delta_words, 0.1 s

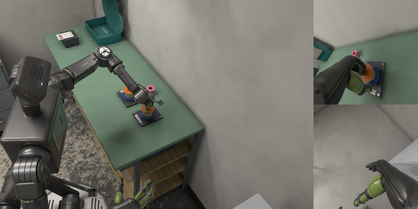R -23 893 483, 27 -3 96, 88 -40 -26, 96, tips 15 -12 123, 21 106 124, 4 106 125, -13 107 122, -28 104 102. L 27 1194 1108, 0 100 0, -33 0 -95, 34, tips 15 -15 124, 16 -85 126, 6 -43 74, -10 -40 66, -22 -39 59. Base. Camera 1301, 4 72 69, 100 -6 0

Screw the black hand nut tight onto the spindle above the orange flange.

R right 0 tipaway 0t500500500i500500500m500500500r500500500l500500500 L left 8 near 11 ccw 4 close 4t500500500i499509499m500500499l500500500 B500500500
